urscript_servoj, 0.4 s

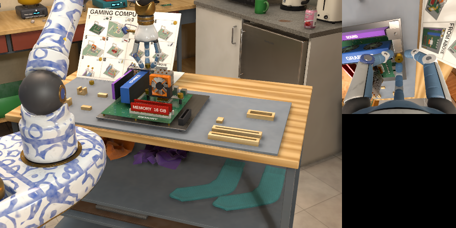R joints -35 47 -33 66 24 74 20, 607 172 127, 0 0 -100, 96 -27 0, 28, tips 0 -22 147, 19 11 147, -19 11 146. Torso joints 569. Base. Camera -476 -910 638, 67 60 -43, 66 -75 -2
servoj([-0.6065, 0.8152, -0.5707, 1.1546, 0.4268, 1.2864, 0.3422])
rq_move(205)
set_thumb([0.000, -0.022, 0.147])
set_index([0.019, 0.011, 0.147])
set_middle([-0.019, 0.011, 0.146])
set_torso([0.569])
set_base([0.000, 0.000, 0.0000])

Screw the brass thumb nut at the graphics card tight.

servoj([-0.5092, 0.7824, -0.3818, 1.1477, 0.2808, 1.2647, -0.4712])
set_index([0.019, 0.011, 0.146])
